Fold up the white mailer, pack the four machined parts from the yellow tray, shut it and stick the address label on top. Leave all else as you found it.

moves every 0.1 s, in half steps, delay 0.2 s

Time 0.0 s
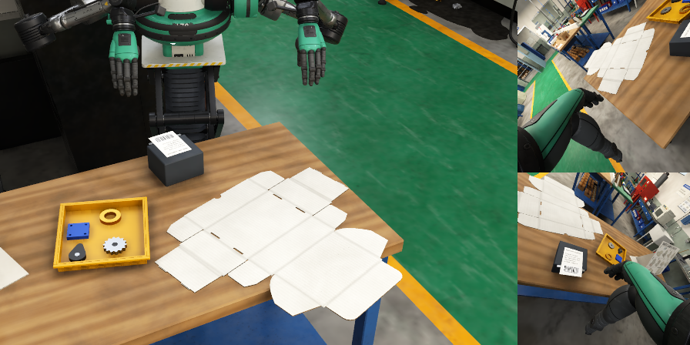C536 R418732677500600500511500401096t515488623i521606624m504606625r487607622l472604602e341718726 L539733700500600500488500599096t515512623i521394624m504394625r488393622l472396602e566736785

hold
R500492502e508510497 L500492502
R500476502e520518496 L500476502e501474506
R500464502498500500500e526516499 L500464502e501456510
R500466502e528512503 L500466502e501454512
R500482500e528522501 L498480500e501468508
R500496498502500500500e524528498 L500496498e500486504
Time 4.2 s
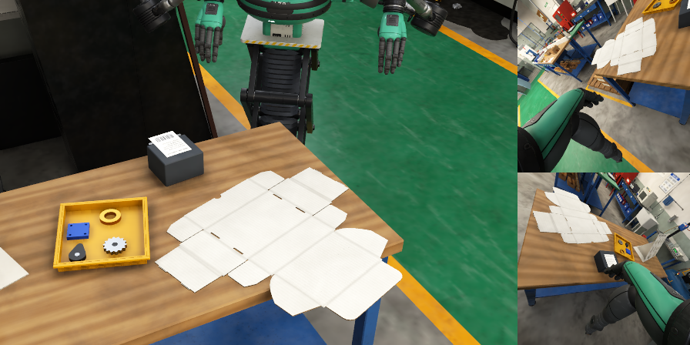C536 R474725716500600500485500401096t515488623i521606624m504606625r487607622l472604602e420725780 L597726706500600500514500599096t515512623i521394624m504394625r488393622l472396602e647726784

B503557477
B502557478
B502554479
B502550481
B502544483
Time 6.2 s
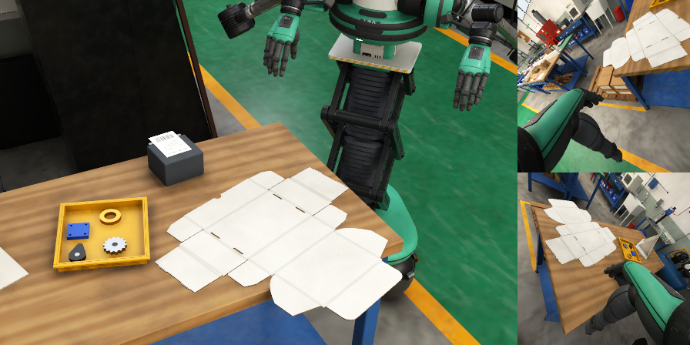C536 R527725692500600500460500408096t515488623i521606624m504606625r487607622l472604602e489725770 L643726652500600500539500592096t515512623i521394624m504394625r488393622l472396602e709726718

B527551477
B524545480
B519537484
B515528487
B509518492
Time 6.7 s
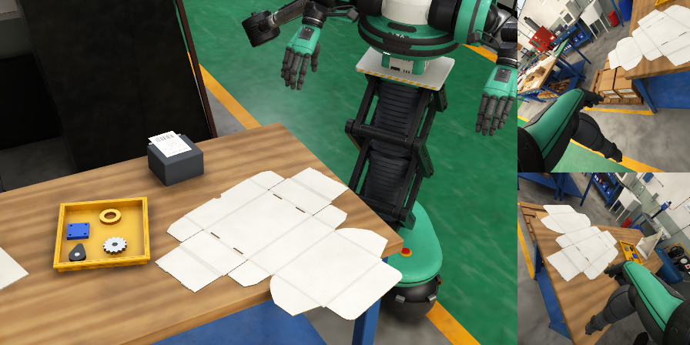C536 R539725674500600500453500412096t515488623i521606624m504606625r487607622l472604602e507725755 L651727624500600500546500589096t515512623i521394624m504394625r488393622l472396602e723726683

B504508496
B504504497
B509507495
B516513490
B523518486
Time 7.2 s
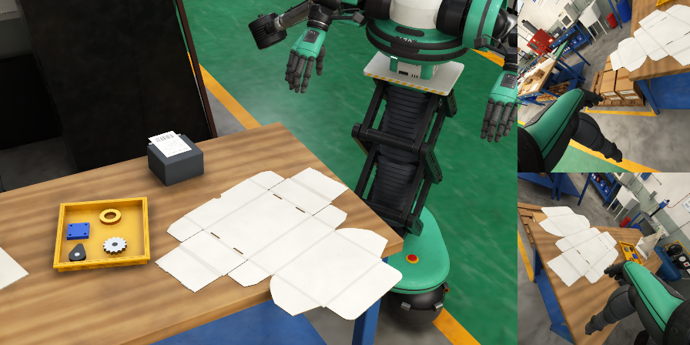C536 R540725670500600500450500413096t515488623i521606624m504606625r487607622l472604602e513725750 L651726618500600500549501587096t515512623i521394624m504394625r488393622l472396602e726726672

B529523482
B533527480
B536529477
B539530475
B540531475
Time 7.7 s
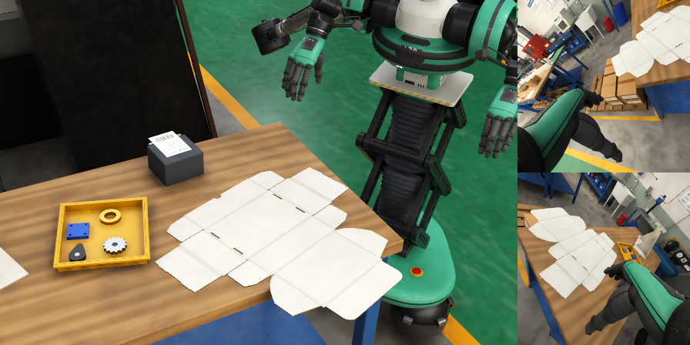C536 R539725659500600500446500416096t515488623i521606624m504606625r487607622l472604602e515725740 L647727600500600500553500585096t515512623i521394624m504394625r488393622l472396602e724726651

B540531475
B539530476
B536528478
B531525480
B526521483
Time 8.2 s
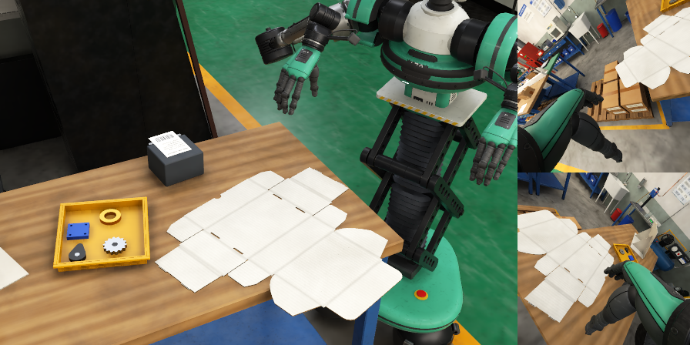C536 R533725639500600500437500422096t515488623i521606624m504606625r487607622l472604602e518725724 L634727570500600500562500579096t515512623i521394624m504394625r488393622l472396602e717726616

B521516487
B514511491
B507506495
hold
hold
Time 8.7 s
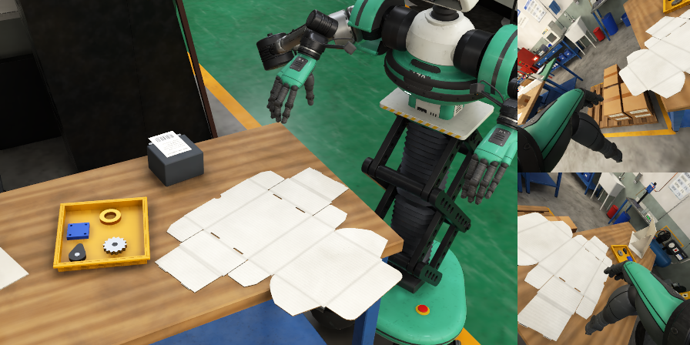C536 R529726629500600500434500425096t515488623i521606624m504606625r487607622l472604602e519725714 L627727555500600500566500575096t515512623i521394624m504394625r488393622l472396602e711726594

hold
hold
hold
R511538509500492500500e496498539 L488544505493512511500e499560530
R524578522500484500500e499510570 L479586516488522519500e505610568
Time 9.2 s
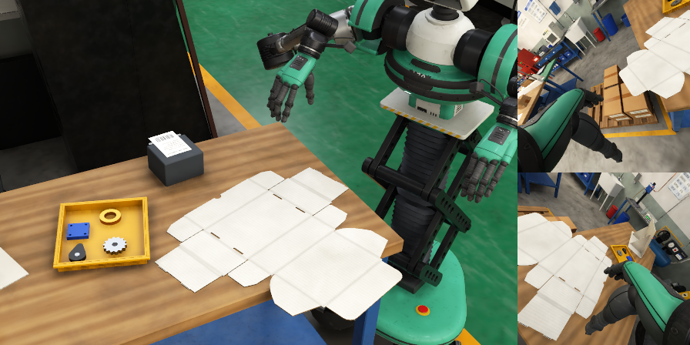C536 R529725630500600500434500425096t515488623i521606624m504606625r487607622l472604602e519725714 L627726556500600500566500575096t515512623i521394624m504394625r488393622l472396602e711726594

R529594529500480500500e506522576 L480604522484524522500
R531592527500480500500 L480602518482524524500
R529592525500480500500e518530564 L479604516484524524500
R528592523500480500500 L479604514484524522500
R529592525500480498500 L478606516484526522500
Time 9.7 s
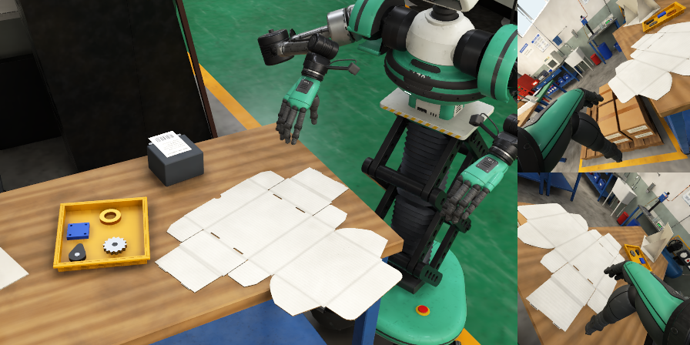C536 R535744635500600500444500417096t515488623i521606624m504606625r487607622l472604602e520728729 L621747559483598491576519562096t515512623i521394624m504394625r488393622l472396602e712748611

R526586523500482498500 L478606518484526524500
R518554514500488500500 L476604517484526524500
R507518505 L477596514484524522500
L489560507489514513500
L496520500
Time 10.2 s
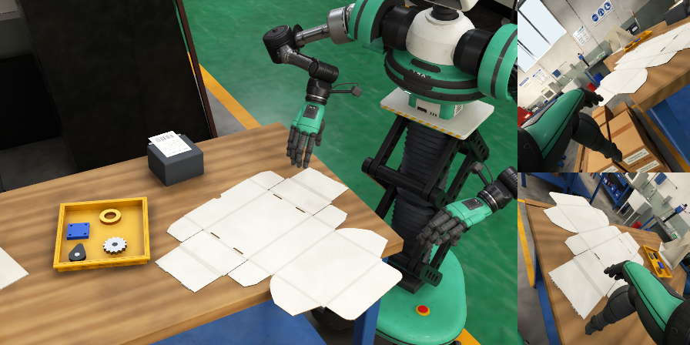C536 R542766641500600500459500409096t515488623i521606624m504606625r487607622l472604602e524732743 L614778563458589484582545535096t515512623i521394624m504394625r488393622l472396602e715758633

hold
L500498500500500500500
hold
hold
hold
Lt517491502i501493497m500497500
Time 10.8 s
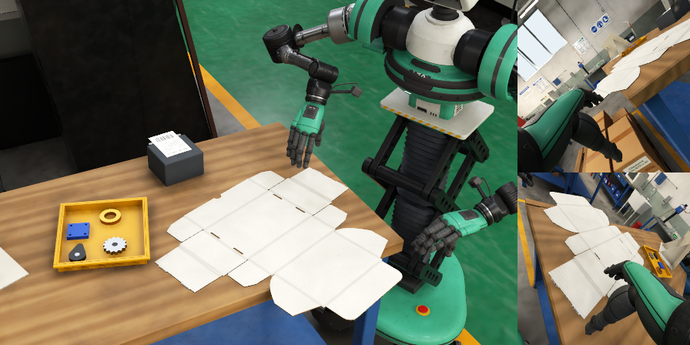C536 R542766641500600500459500409096t515488623i521606624m504606625r487607622l472604602e524732743 L612783564453587482581550531096t515512623i521394624m504394625r488393622l472396602e716758635

Lt548461497i502480490m500484497r499492498l499498499
Lt560431479i504471482m500471491r498479491l496494496
Lt539411459i505469476m500462481r496474486l492488490
Lt500419455m500470481r496473481l490486487
Lt482448469m500484488l492487487
Lt481476485i501495494m500492493r498489490
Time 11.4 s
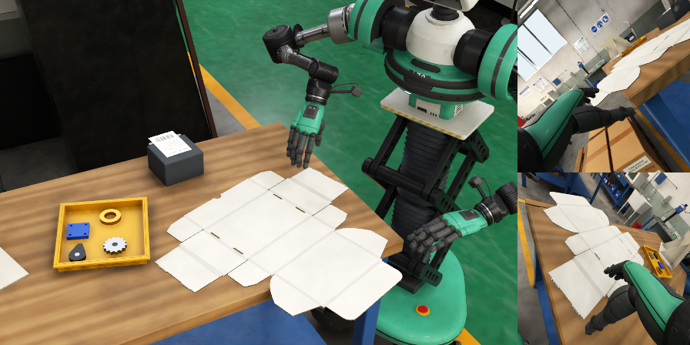C536 R542766641500600500459500409096t515488623i521606624m504606625r487607622l472604602e524732743 L612783563453587482581550531069t577450607i525367608m504365617r486375614l468391599e716758635

Lt489491496r499495495
Lt493496499l499497496
Rt517509502i501507497m500503500r500501500 Ll499497496
Rt548539497i502520490m500516497r499508497l499502499 Lt498499500
Rt560569479i504529482m500529491r498521491l496506496
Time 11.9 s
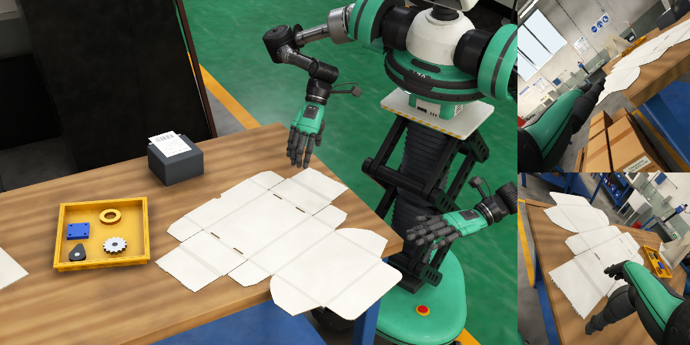C536 R542766641500600500459500409096t515488623i521606624m504606625r487607622l472604602e524732743 L612783563453587482581550531029t558397575i526360601m504346602r482355598l461380589e716758635

Rt539589459i505531476m500538481r496526486l492512490
Rt500581455m500530481r496527481l491514487
Rt482552469m501516488r497517486l492514486
Rt481525485i501505494m501507493r499510491l495509490 Lt501500500
Rt489509496r499505495
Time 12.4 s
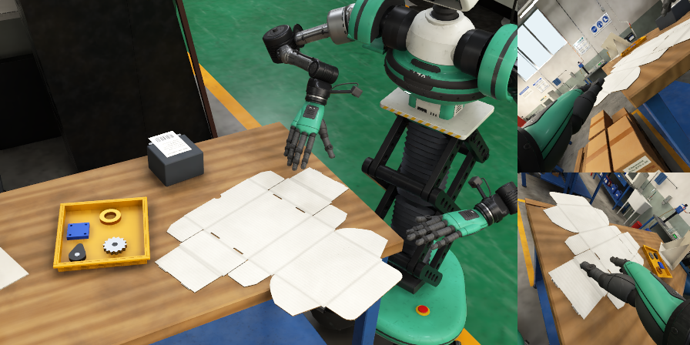C536 R542766641500600500459500409049t577578590i526638603m504646609r484634608l465613596e524732743 L612783563453587482581550531028t556396575i526360601m504346602r482355598l461380588e716758635

Rt493504499
Re512526497 Lt497499500
R500500498t496502500e525552493
Re537566490
R500498500e543568488 Lt501500500
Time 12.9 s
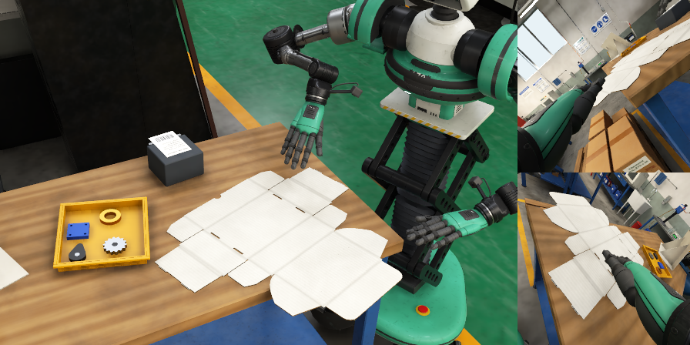C536 R542766641500600500459500409028t556604575i526640601m505653602r482645598l461620589e525734743 L612783563453587482581550531028t557397575i526360601m504346602r482355598l461379588e716758635

Re549570485 Li500497496
Rt501500500e556570480
Re562568476 Lt501500500
Re565564471
Rt497501500e571560467
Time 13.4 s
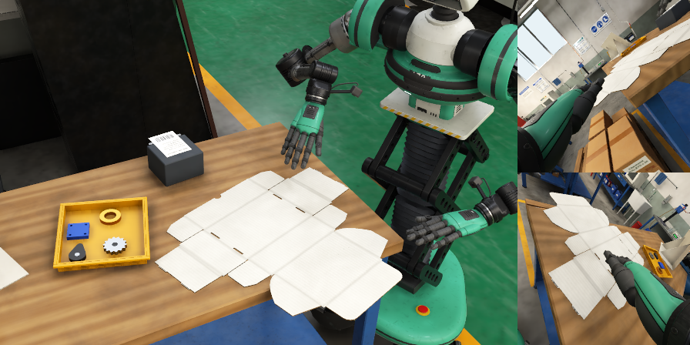C536 R542766641500600500459500409027t554604575i526640601m505653602r482645598l461620589e537753739 L612783563453587482581550531028t556396575i526360601m504346602r482355598l461379588e716758635

Re575554462 Lt497499500
Re578548460
R500500500t501499500e559532468
Rt503499500e527514485 Lt501500500
hold
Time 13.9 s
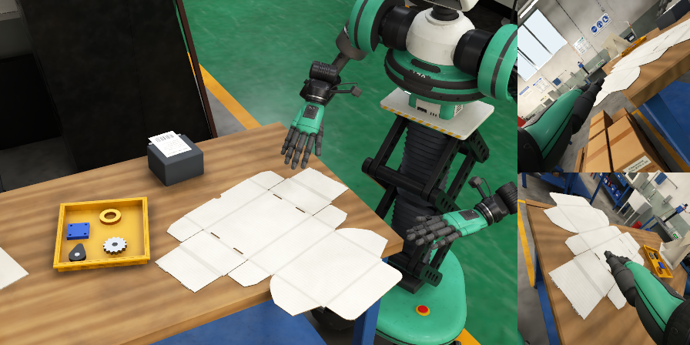C536 R542766641500600500459500409027t553605575i527640601m505653602r482645598l461620589e557768730 L612783563453587482581550531028t555396574i526360601m504346602r482355598l461379588e716758635

hold
Lt501500500
R500502500t501500500i500503496 L500502500
R500526500 L499532494499502506500
R502558502 L499568486495506515500t497499500e477520512
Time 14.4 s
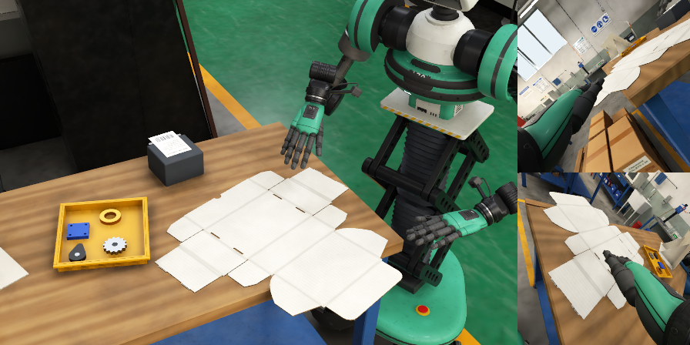C536 R542766641500600500459500409028t556604575i527640601m505653602r482645598l461620589e560770728 L612783563453587482581550531028t556396574i526360601m504346602r482355598l461379588e716758635

R502576502 L500588480494508517500t496499500e458536520
R502578502498500500500t498501500 L500592480494508517500t497499500e438544522
R502562502 L488586479494506517500t502501500e425544512
R500542502 L472576477494506517500t502501500
R500532500t501500500 L447552475495504511500
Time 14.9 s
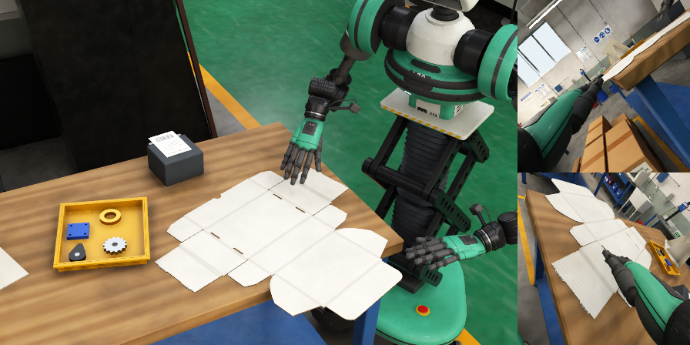C536 R542779641500600501459501409028t557603574i526640601m505653602r482645597l461620589e566771737 L612797560445581482577558526027t554395574i526360601m504346602r482355598l461379588e707765639

R500530500 L425522475498502504500
R500528500l499503497 L413500478
R500530502t499500500 L414492480
R500526502i501502497 L442494486
Ri501501497m499498503 L477498492
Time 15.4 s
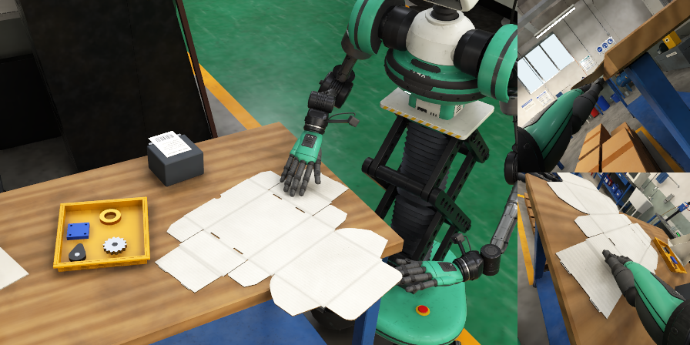C536 R542789641499600498459498409030t557603574i526641600m505655600r482645597l461621588e569770741 L596810553435574483571567520028t555396574i526360601m504346602r482355598l461379588e687771633

R498518500i501501498 L498500496500500500500
R500516500510502495500l500501499
Ri501500498m500495506r501498502
Ri501500498m500495507
Ri501497501m499494508r501497503l500501499
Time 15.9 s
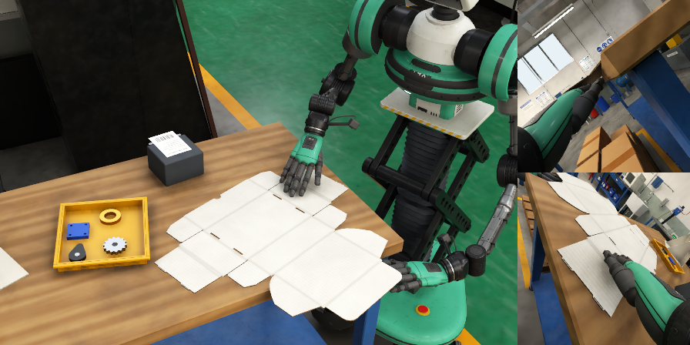C536 R542791641498600495459495409032t556604574i526644596m504658597r482646596l460623585e571770744 L589809552435574482572567520028t555396574i526360601m504346602r482355598l461379588e683771630

Ri501500498m499493508
Ri501499499 L494494503
Ri501500498m499493508r500497504 L485472514500500496500
Ri500500498m499491510 L478454522501500494500
Ri500500499 L475448527501500494500m501503503
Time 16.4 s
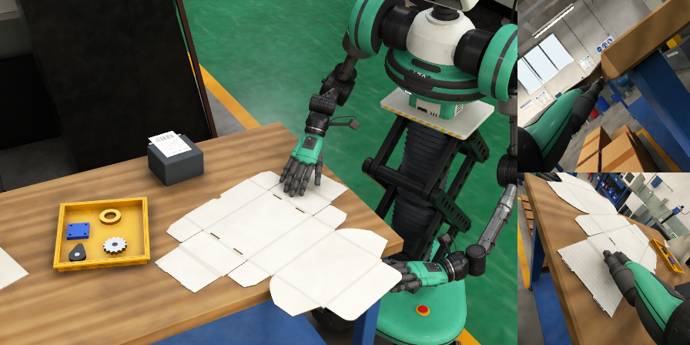C536 R542791641497600495459495409032t556603574i527644595m505657597r483646596l460624584e571770744 L589809552435574482572567520028t555396574i526360601m504346602r482355598l461379588e683771630

Ri499499503m499490511r500496504 L475448527502500496500t500499500
L473448531501502494500
Ri499498504m500490511r501496504 L471450529501500494500t502500500m501499498
Ri500499502 L467462533501500494500m501498497e507494489
Rm499489512r501496505 L463472536502500496500m501497495
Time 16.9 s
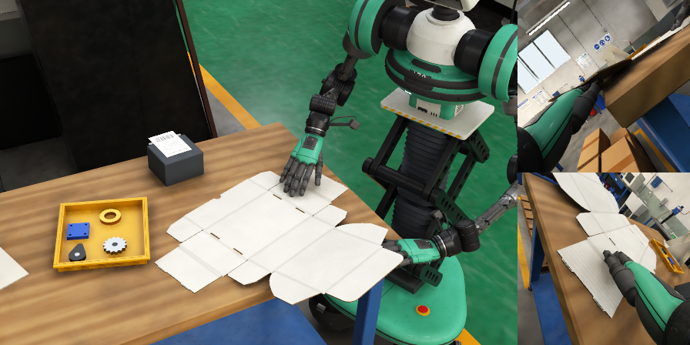C536 R542791641497600495459495409032t556603574i527644594m504657598r482645597l460624584e571770743 L583798558439578483575563521026t554396575i526360601m504350606r482355598l461379587e690769628

Ri500499502 L462476540502502496500t499500500i501497495m500496495
L460476540501502494500t502500499i501496495m500496495
Rm500488513 L462476540501500494500t502500499m500496496
Rr501497504 L462482542501500494500m500499499
Rm500487514 L458494546501500492500i501497495m500501502l500500499
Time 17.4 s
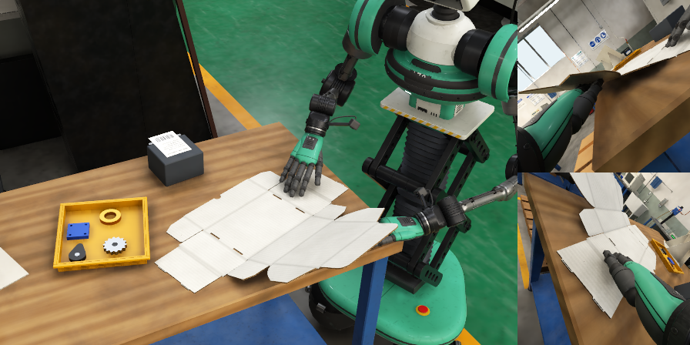C536 R542791641497600495459494409031t556603574i527644597m504656599r482645598l460624584e571770743 L574788569444582485579558522028t554396575i526359601m504346601r482355598l460378587e688770628

Rm500486514r501497503 L457504551501500492500t503501499i501497495m500502503l500499498
Rm500486515r501495505 L457508553503500492500i501497495l500499499
Rm500485515 L461500552503502490500i502497494l500499499e469506515
Ri499500500r501498502 L469482549503502488500i504496493e483500490
Ri500500499 L475474553504502481500t505502501i505496493l499498498e482498480
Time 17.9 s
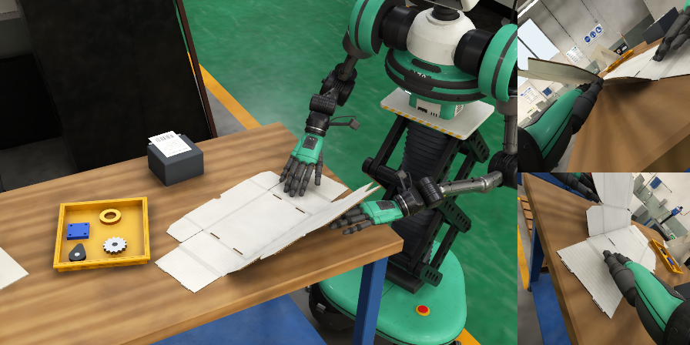C536 R542791641497600495459494409031t556603574i527643597m504655600r482644598l460624584e571770743 L564787581450585486582552524028t555396574i524359600m504346601r482355598l461379588e678773636

Rr502499501 L476470559505504473500t506503502i505497493l500499499e469496475
R500518504r502499501 L474472563505504469500i506497493e460492466
L470482557505504471500t501501502l500500499e456488458
Rm501485514 L467496548506504475500t499500501i507500497e456486458
Rm501485515r501499501 L466510540504504481500t498499500i508499496e462484464
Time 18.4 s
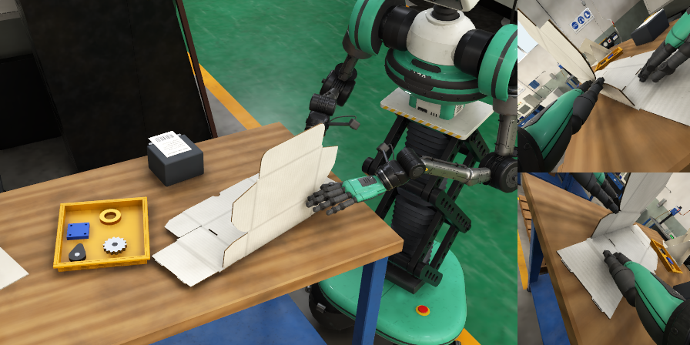C536 R542791641497600495458494409030t556603574i527643597m504655600r482644599l460624584e571770744 L558780595465593491589536527031t557396574i523355594m504346602r482355598l461378586e671773631

Rm501484515 L480514524501504490500i508499497l500500499e485488471
Rm501484515r501500500 L511500491496504504500t500500499i508499499l500500499e526494479
Rm501483516 L533492465493504515500t501500500l499497496
L534502458494502519500t499500500i503500502
L526514463496500519500t499500500i502500503
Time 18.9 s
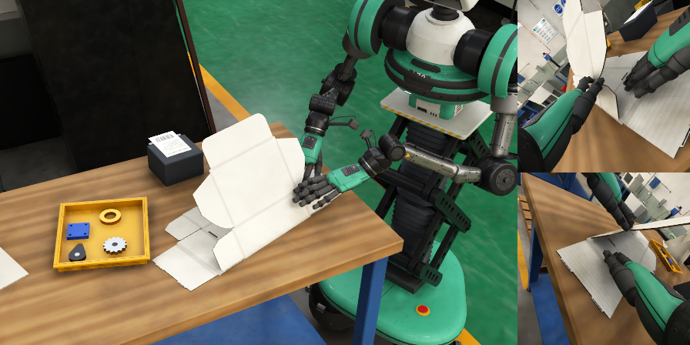C536 R542791641497600494458494409030t556603574i527643596m504655600r483644598l460624584e571770744 L553780602476597493593525527031t556396574i530354589m504346602r482355598l461381590e666770623

Rm501482516 L523518468496500517500t499500500i501501503
Rm501482517 L525518467495502515500
L531514465i500501502
Rm501481517 L534510462i499501502
Rr500500499 L536508462i498501502
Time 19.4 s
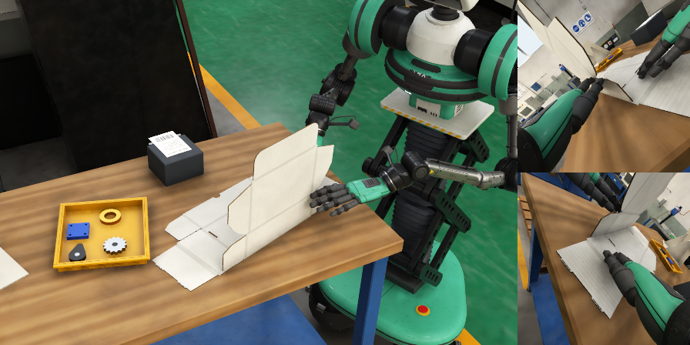C536 R542791641497600495458494409030t556603574i527643596m504655600r483644598l460624584e571770743 L560782593461591489588540525031t555396574i532354592m504346602r482355598l461380588e681769623

L542510476500502500500i496502503
Rm502481517r499500500 L558514512500508500500
Rr499501500 L571518545500512500500
Rm502481517 L574518559500514502500i499500501
L568508562500518502500
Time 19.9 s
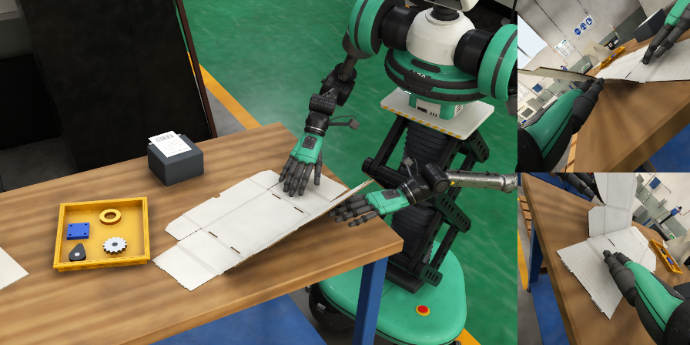C536 R542790640497600494458494409030t556603574i527643596m504654601r483644597l460624584e571770743 L573785587458590490588543522030t555396574i528356596m504346602r482355598l461379588e694764619

Rm502480518 L552486561501522506500
L534474555501520506500
L515482531500512504500
hold
hold
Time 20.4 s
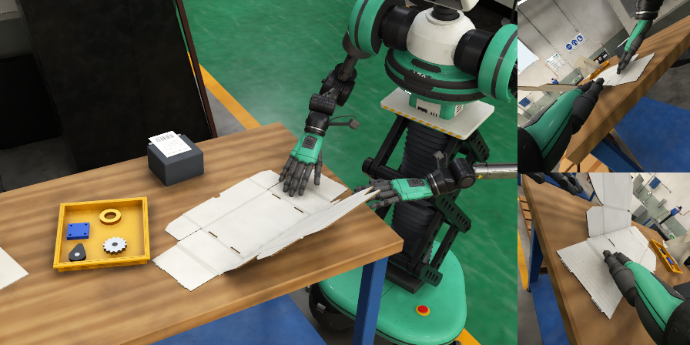C536 R542790641497600494458494409030t556603574i527643596m504654601r482645597l460624584e571770743 L589784603453588496588547507030t555396574i527356597m504346602r482355598l461379588e715751619

Rm502479519
hold
Li500499498
Lt507504503i499502502m500502502
Lt522526516i497512512m500509509r501503503
Rm502478519 Lt518556535i496520518m500525518r503514512l502502503
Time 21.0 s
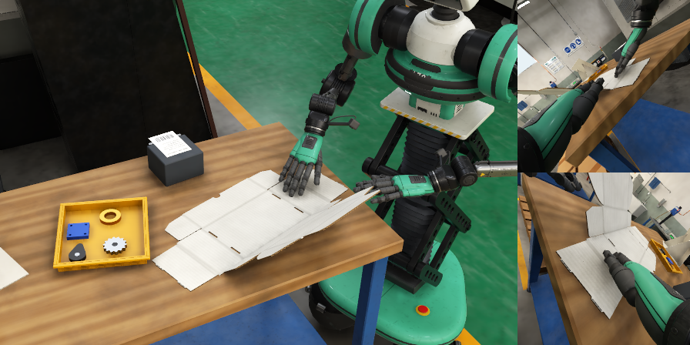C536 R542790641497600494458493409030t556603574i527643596m504654601r482645597l460624584e571770743 L589783604453588497588547506030t555396574i527356597m504346602r482355598l460379588e716750618

Lt490582545i496527519m500539520r504528520l507509509
Lt444592535i497519512m500533513r504526517l509511511
Lt444566517i498516508m500522506r503523512l509513511
Lt463535502m500510502r502514505
Lt489514497l503505504
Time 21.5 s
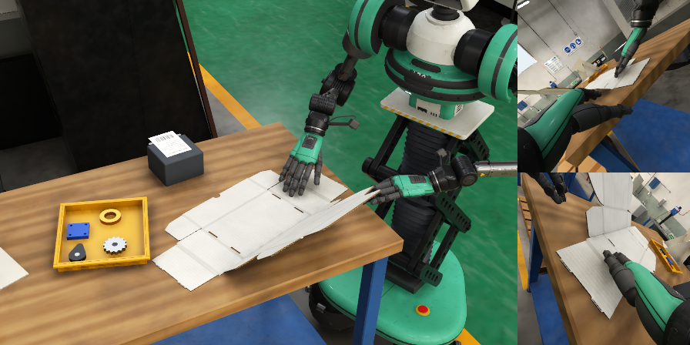C536 R542790641497600494458493409030t556603574i527643596m504654601r482645597l460624584e571770743 L589783604453588497588547506076t557475622i522385620m504383623r486379616l467386595e716750618

Lt493500500i500503501m500504501r500505501l501503502
L496498496508490501500t494492500i500507501m500508500r500508500l501505503
L491494493519480506500t495489501i500512501m500512500r500513500l501509505
Rm502477519 L489492493525474508500t498488500i500510500m500511500r500512500
L489490493525472508500t500490500m500512500r500513500l500506503
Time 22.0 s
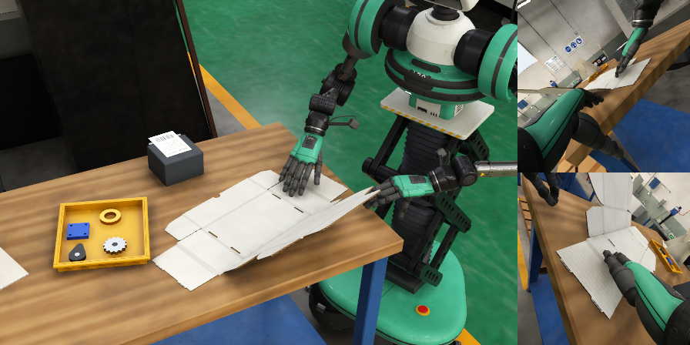C536 R542790641497600494458493409030t556603574i527643596m504654601r482645597l460624584e571770743 L589783604452588498587548509095t517507624i521398625m504396626r488395621l472397603e716751620

L489490493525472508500t500490500i500507499m500512500r500513500l500507503
L487492493525474508500t500489500i500510500m500512500r500512500l500511502
L487492493525474508500t500488500i500511500m500512500r500512500l500511502
L489492493525472508500t500490500i500511500m500511500r500505500l500511500
L489492495525472508500t500498500i500505500m500505500r500505500l500504500
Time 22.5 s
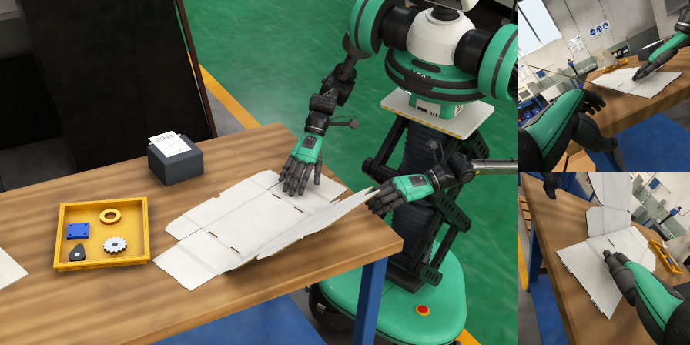C536 R542790640496600494458493409030t556603574i527643596m504653602r482645597l460624584e571770743 L586780603445583506578548541061t515490625i521413626m504415625r488416621l472410609e711762636

Rm501478518 L489492495525474508500t500498500i500505500m500504500r500503500l500504500
L489492493525474508500i500502500l500503500
L489492493525474508500t501489498i500506499m500504499
Rm502478518 L489490495525472510500t500498500i500502500m499501500l500502500e466510544
L489490495525472508500e477506526
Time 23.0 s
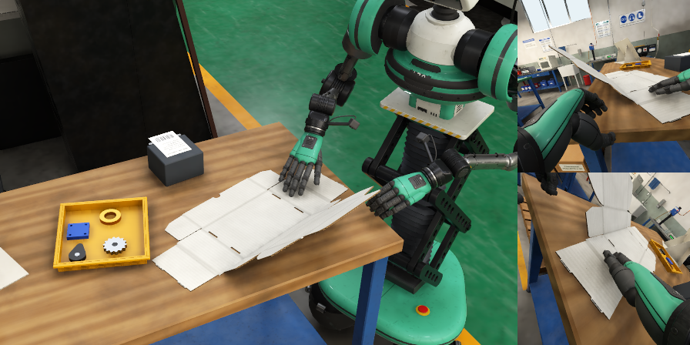C536 R542790640497600494458493409030t556603574i527643596m504653602r482645597l460624584e571770743 L583778601437577511560540569042t515482625i521424626m505425625r488425621l472421609e700769653

L489492495525474508500e478504518
L487492495525474508500t500502500m500499500e478504516
Rm502479518 L487492495525474508500e477506514
L489492495525474510500e477506512
L489492495527472509500e477504510
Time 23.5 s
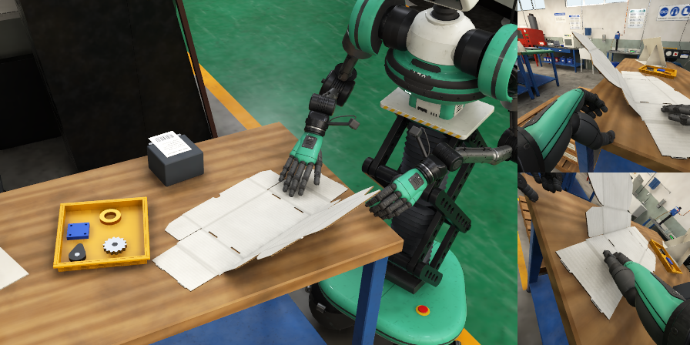C536 R542790640497600494458493409029t556603574i527643596m504653602r482645597l460624584e571770743 L580775600428569511537524590039t515480625i521426626m504426625r488425621l472423609e693771662

L487492495527472507500e477504506
L487490495525474508500e476504502
L487492495525474508500e478506498
L489492495525474508500e477506494
L489492495525474508500e477506488
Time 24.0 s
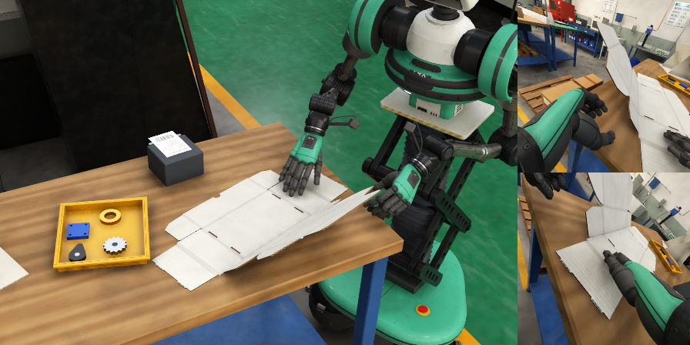C536 R542790641497600494458493409030t556603574i527643596m504653602r482645597l460624584e571770743 L577772599421560508512503599039t515480624i521426626m504426625r488425621l472423609e686772664

L487492495527474507500e476508484
L487492495527472507500e476508480
L488492497525474508500e476506476
L488492497525474508500e475506474
Rm501478518 L485492495525474508500e473506471
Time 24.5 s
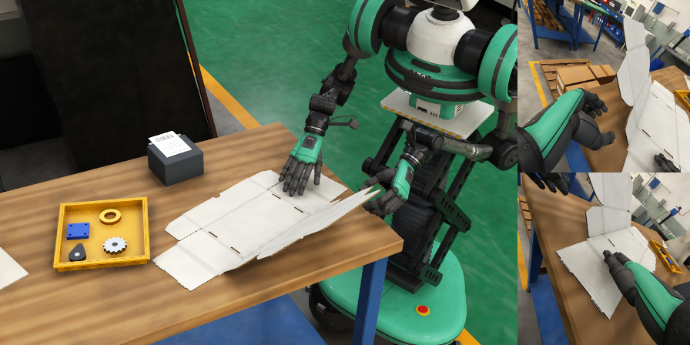C536 R542790641497600494458493409030t556603574i527643596m504653602r482645597l460624584e571770743 L574770598416554502490482598039t515480624i521426626m504426625r488425621l472423609e680774661

L485492495525474510500e471504467
L485492495527474509500e470504465
L485492495527474507500e468502463
L483492496525474508500e466498463
L481494496525474508500e466498463
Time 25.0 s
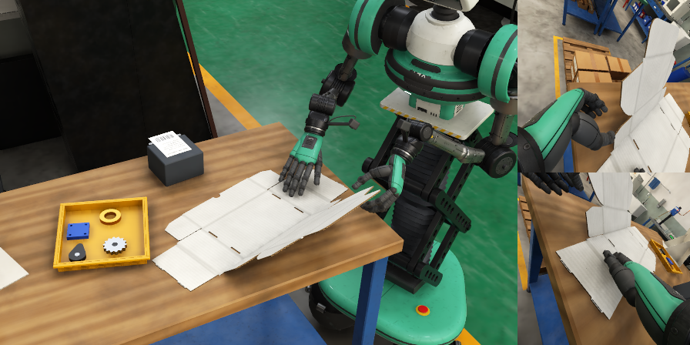C536 R542790640497600494458493409030t556603574i527643596m504653602r482645597l460624584e571770743 L571767596412547491467455583039t515480624i521426626m504426625r488425621l472423609e673775653

L481494496527474507500e462496462
L477496494527474507500e462494462
L461506490521478506500e456490462
Rm502479519 L444518483517482504500e447490477
L440524484510490503500e451490489
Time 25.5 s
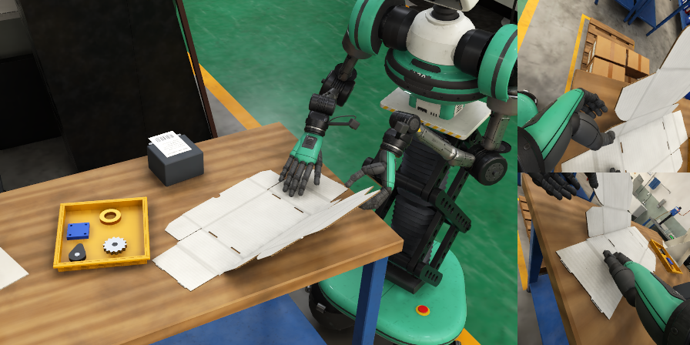C536 R542790640497600494458493409030t556603574i527643596m504653602r482645597l460624584e571770743 L566765595412544480453435560039t515480624i521426626m504426625r488425621l472423609e663774643

L444524485e466490481
L448526485e477488468
Rm502480518 L452526485e477488472
L467518489e482492486
Rm502480517
